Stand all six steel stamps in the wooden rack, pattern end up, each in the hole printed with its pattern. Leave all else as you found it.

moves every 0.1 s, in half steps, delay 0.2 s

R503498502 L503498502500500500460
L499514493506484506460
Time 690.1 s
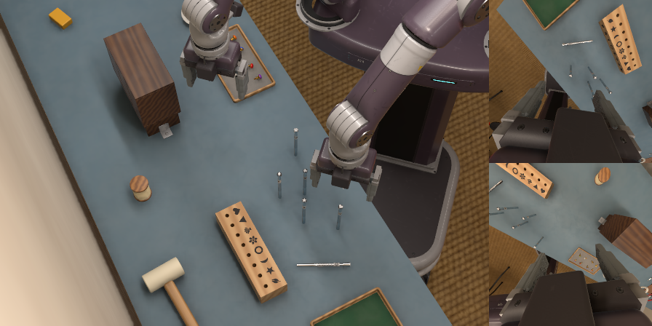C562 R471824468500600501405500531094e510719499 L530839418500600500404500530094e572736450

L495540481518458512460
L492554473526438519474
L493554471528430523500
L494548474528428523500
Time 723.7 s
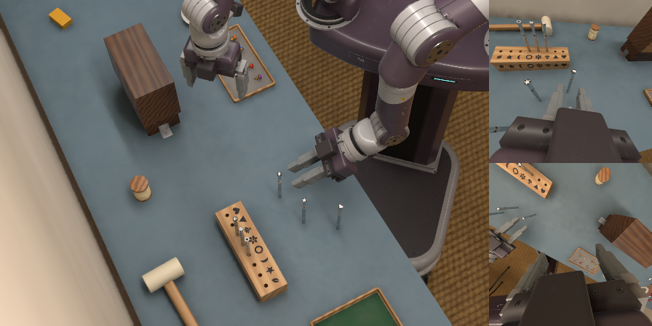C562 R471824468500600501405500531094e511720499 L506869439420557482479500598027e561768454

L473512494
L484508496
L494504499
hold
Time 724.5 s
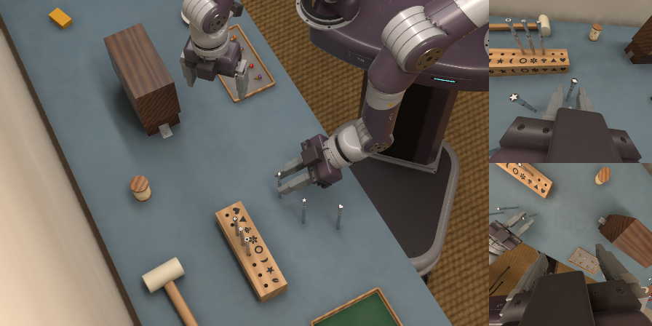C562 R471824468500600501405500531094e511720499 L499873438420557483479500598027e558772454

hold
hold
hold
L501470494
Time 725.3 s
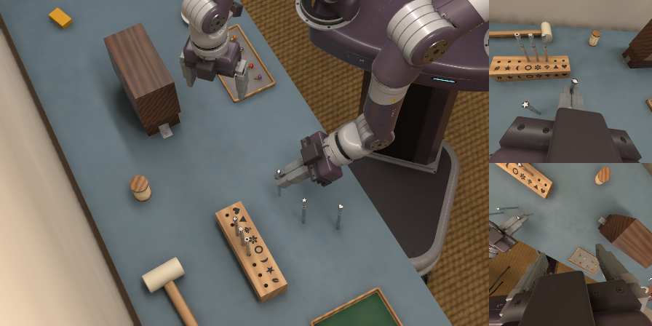C562 R471824468501600501405500531094e511720499 L499863434420557482478500598005e562763453

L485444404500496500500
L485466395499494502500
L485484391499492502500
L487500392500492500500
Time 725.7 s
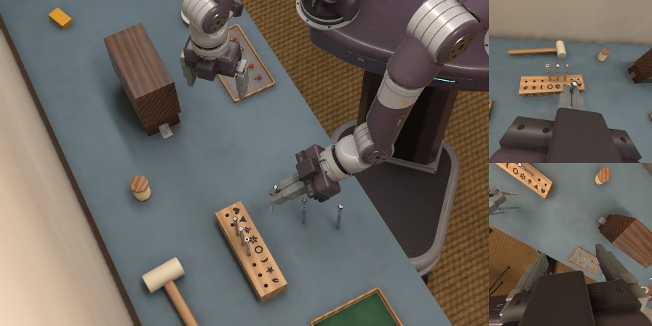C562 R471824468501600501405500531094e511720499 L496852414421557480475500597005e567757445

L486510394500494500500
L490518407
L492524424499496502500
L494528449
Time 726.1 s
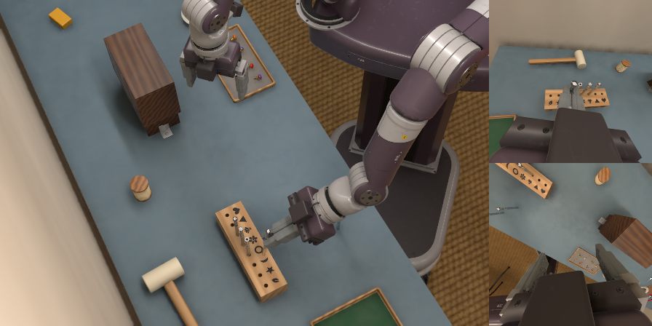C562 R471824467500600501405500531094e511720499 L493854392421558478472499596005e567764434

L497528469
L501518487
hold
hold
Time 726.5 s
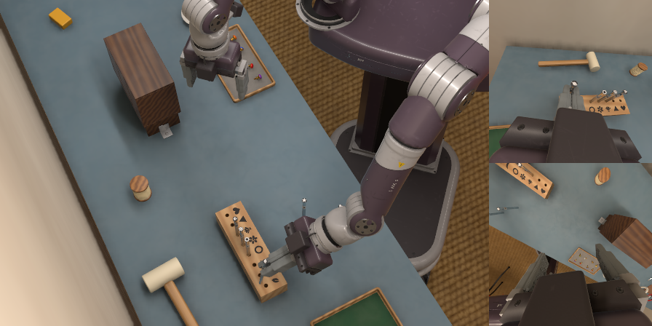C562 R471824467500600501405500531094e511720499 L492859384422557476471499596005e567772429

hold
hold
hold
L503500502502500492500
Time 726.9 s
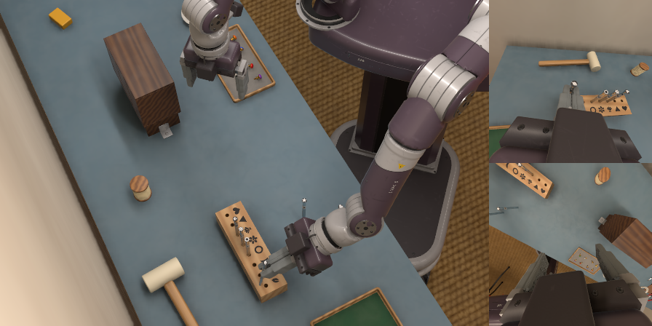C562 R471824468501600501405500531094e511720499 L492859384422557476470500596005e567772429

L503502502505500487500
L505502503504500484500
L506502501504500484500
hold
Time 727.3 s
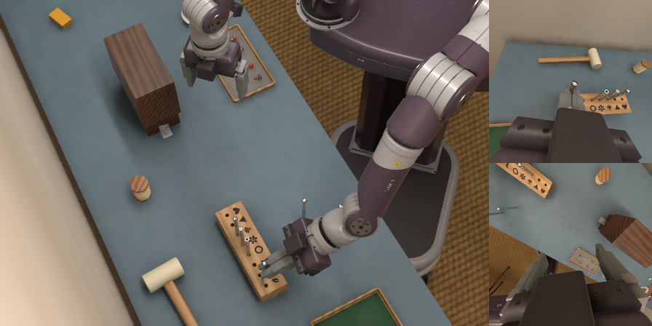C562 R471824467501600501405500531094e511720499 L492860384426564478471499596005e566770430

hold
hold
hold
hold
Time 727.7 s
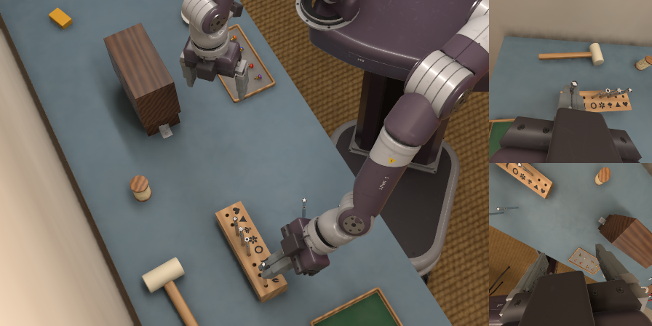C562 R471824467501600501405500531094e511720499 L492860384429567478470499596005e565769430

L503502502
L503506502
L503508502
L502508501
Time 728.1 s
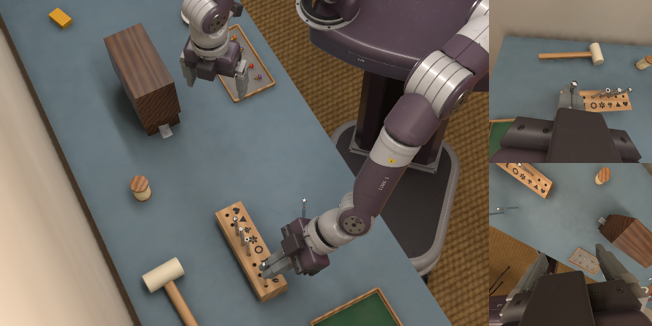C562 R471824468501600501405500531094e511720499 L493861384429567479470499596005e565770429

L502508501
L502508501
L502510501
L502510501
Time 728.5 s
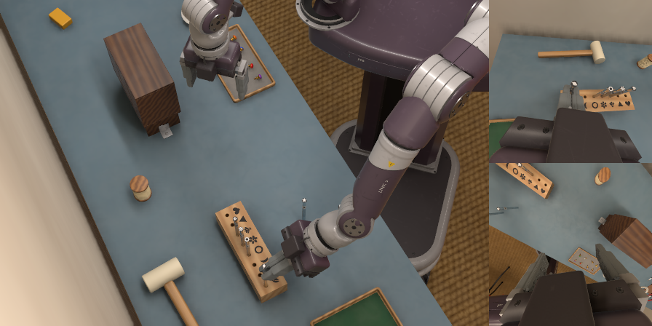C562 R471824467501600501405500531094e511720499 L493864384429567478470499596005e565772429

L503508502
L503508502
L502510501
L502510501
